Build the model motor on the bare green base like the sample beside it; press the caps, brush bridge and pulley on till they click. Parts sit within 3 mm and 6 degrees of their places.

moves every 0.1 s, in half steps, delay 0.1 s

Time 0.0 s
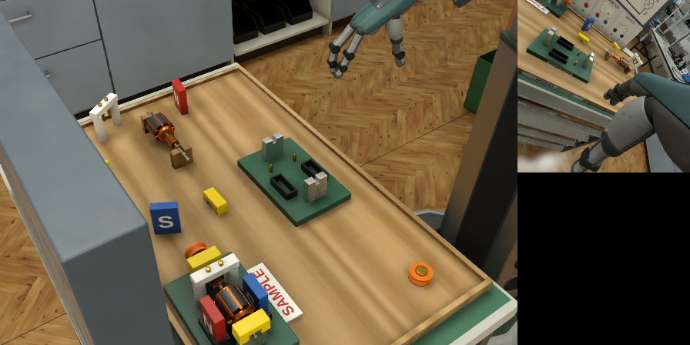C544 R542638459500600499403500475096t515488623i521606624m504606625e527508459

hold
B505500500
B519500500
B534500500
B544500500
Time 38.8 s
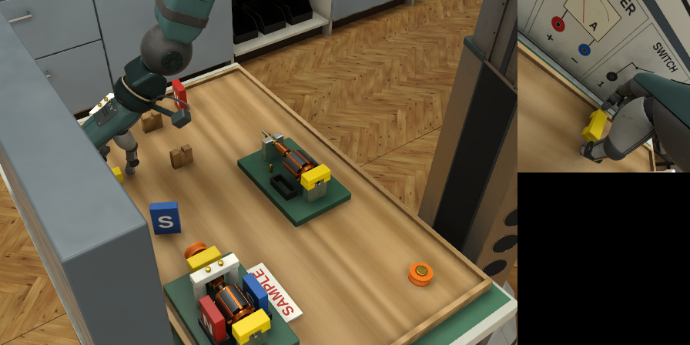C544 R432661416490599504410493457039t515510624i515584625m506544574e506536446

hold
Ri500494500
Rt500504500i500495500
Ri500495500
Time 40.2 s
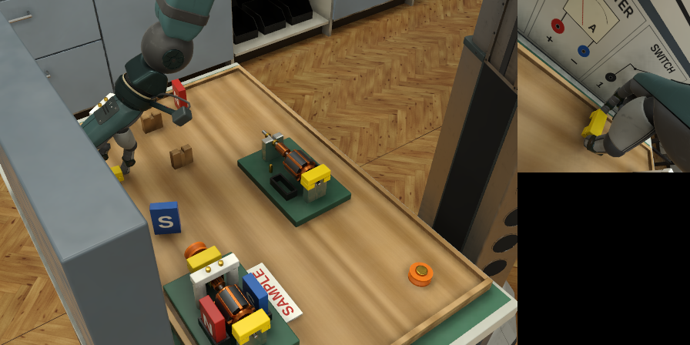C544 R432659416490599504410493457023t515520624i515573625m506544571e506535446

R565452513499496504500m500500497
R588462516499496504500m500500497
R597468517499496504500
R601474516499494504500m500500497
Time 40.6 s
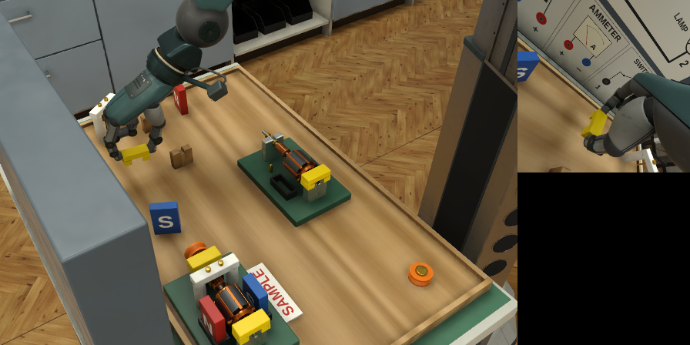C544 R447649419487599503411490455023t515520624i515573625m506544568e507519445

R601478516499494504500
R601478518499494504500m500500497
R601480518499494504500
R601484516497494505500
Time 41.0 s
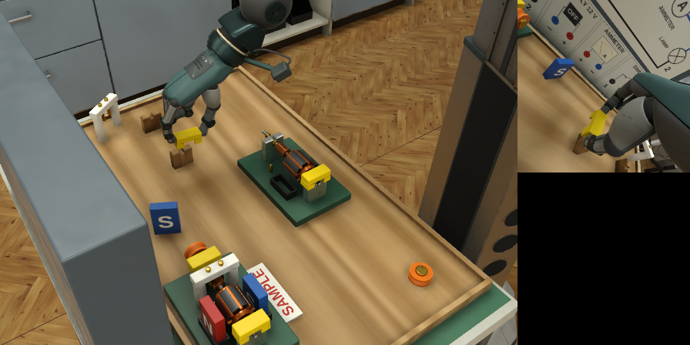C544 R468644423482598502414485451023t515519624i515573625m506544565e509509443

R601486516497494505500m500501498
R601490518497494505500
R601494518497494505500
R586504515496494503500
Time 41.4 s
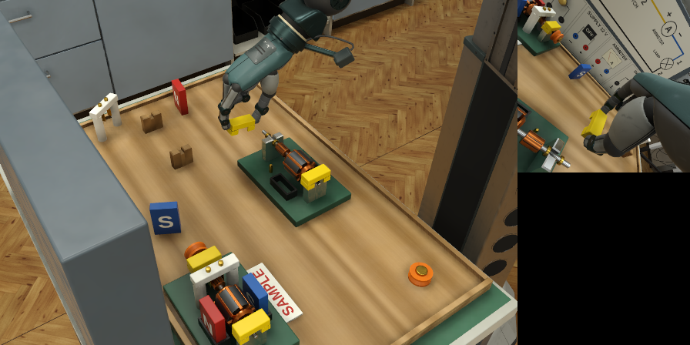C544 R490641426478598499417481448024t515519624i515573625m506545563e512507440

R559518510
R529520505498498500500
R510510500
hold
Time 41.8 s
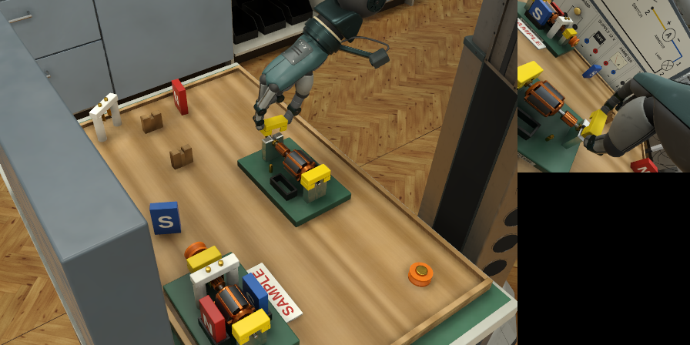C544 R500643428477597497418479446024t515519624i515573625m506545562e511513437

R500500500
hold
R500506500
R500514500502500498500
